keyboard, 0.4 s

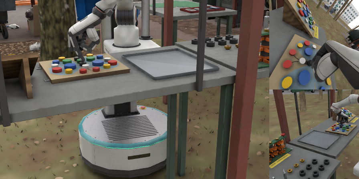R -231 432 1552, 0 100 -1, -99 0 -14, 0, tips 30 62 114, 25 67 176, 9 62 106, -14 57 94, -31 55 85. Camera 483, -1 35 94, 100 1 0

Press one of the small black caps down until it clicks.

> f4 w2 index 0 0 1
